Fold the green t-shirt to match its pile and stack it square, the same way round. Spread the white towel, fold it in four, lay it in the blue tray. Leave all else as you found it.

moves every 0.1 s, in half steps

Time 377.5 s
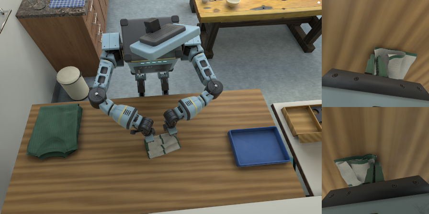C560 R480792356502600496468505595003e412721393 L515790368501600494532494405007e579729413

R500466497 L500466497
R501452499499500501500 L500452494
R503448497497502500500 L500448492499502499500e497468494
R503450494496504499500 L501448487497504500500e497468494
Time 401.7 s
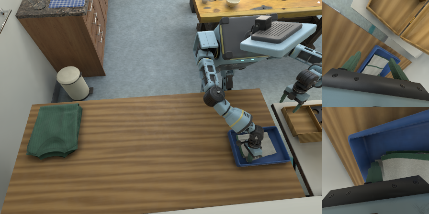C560 R635790321506586450489550586000e576724398 L690742391503597476545477413080e755707439

hold
R499504501
R500504503
R500502506
R499502510
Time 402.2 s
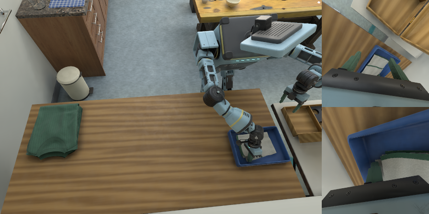C560 R635790322506586450489550586000e575723398 L690742391503597476545477413080e755707439

R497502511
R497502511
R497502509
R497502509
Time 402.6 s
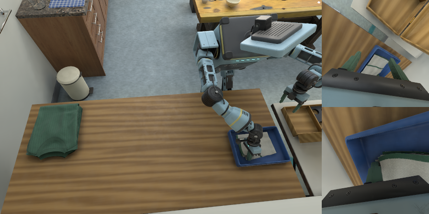C560 R635790324506586450489550586000e573723397 L690742391503597476545477413080e755707439

hold
hold
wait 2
R500496500
R500488497
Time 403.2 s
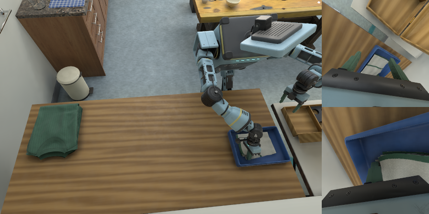C560 R634790324506587450489550586000e572723397 L690742391503597476545477413080e755707439

R501476496
R500468497501500499510
R500464500503500500509
R499464501503500500511
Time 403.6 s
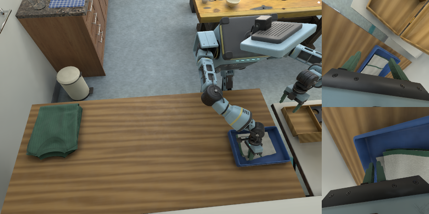C560 R634783324506587451490549587008e572720397 L690742391503597476545477413080e755707439

R499466501503500500500
R497466500504500501506
R497466503
R497468506503500500500
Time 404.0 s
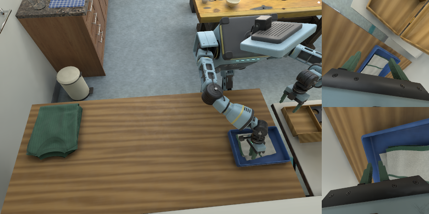C560 R634776324505588453489547588018e571716397 L690742391503597476545477413080e755707439

R497476503503500500500
R499486501e499486501
R499494501
hold
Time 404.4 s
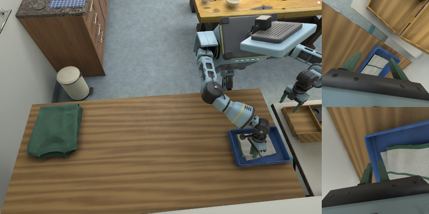C560 R634772325506589454489546588018e570713397 L690741391503597476545477413080e755707439

hold
hold
R497490506503502500506
R492478514504502499515
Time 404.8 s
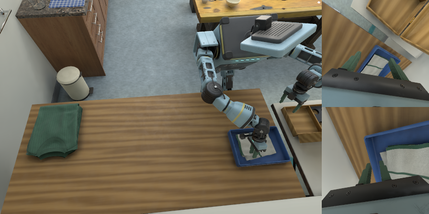C560 R633770326505589456490545589030e570713397 L690742391503597476545477413080e755707439

R486464523506504500500
R482458530508504500509
R482456536508504500500
R479456538508506500510
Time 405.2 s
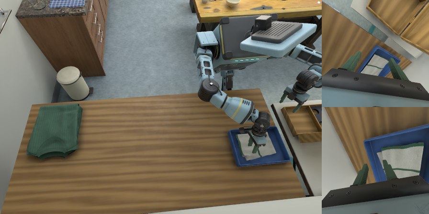C560 R629761333504592460493540592049e564708398 L690742391503597476545477413080e755707439

R476458541510506498500
R475462543510506498506e463470509
R475468546508508497500
R475472548507508499504
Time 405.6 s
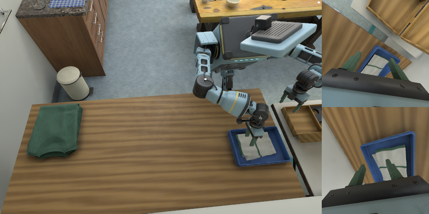C560 R624753342504594466500534594062e556702399 L690742391503597476545477413080e755707439

R472476548507508499500
R471476550507510499504
R471476550506510497500
R472478551504510499504
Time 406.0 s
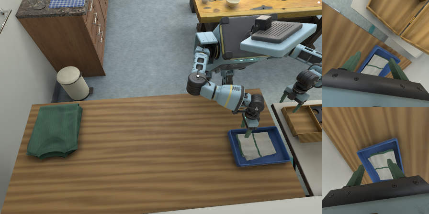C560 R618748352504595469506530595066e547699402 L690742391503597476545477413080e755707439

R472482551506508500500e466484515
R472484551506508497504e463482517
R471486553506510497500
R471490553506508500504
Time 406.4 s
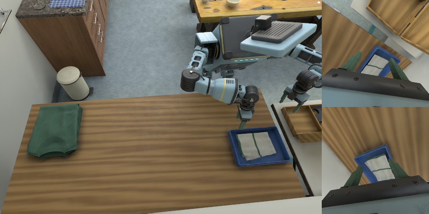C560 R611744365503596473514526595078e538696406 L690742391503597476545477413080e755707439

R471490553504508499500
R472494551504508499500
R479498538504506499500
R486500523503504500500
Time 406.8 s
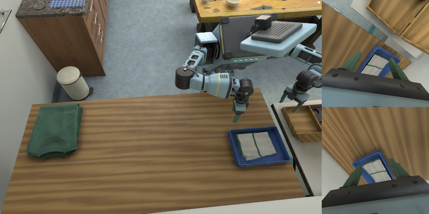C560 R606743375503597475519524595078e531696409 L690742391503597476545477413080e755707439

R494500511503502500500
hold
hold
hold
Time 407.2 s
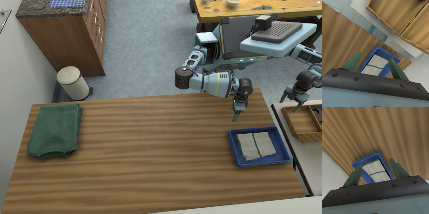C560 R606743376503597476520523595078e530696410 L690742391503597476545477413080e755707439

hold
hold
hold
hold
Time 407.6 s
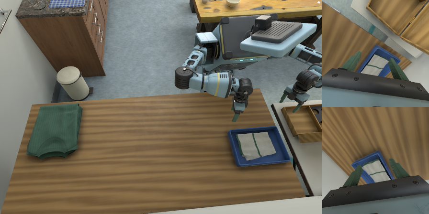C560 R606743376503597476520523595078e530696410 L690742391503597476545477413080e755707439

hold
hold
hold
hold
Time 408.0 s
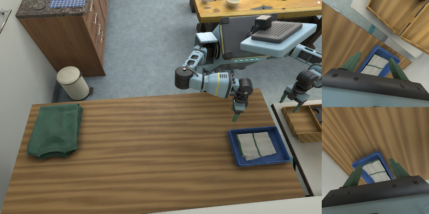C560 R606743376503597476520523595078e530696410 L690742391503597476545477413080e755707439

done
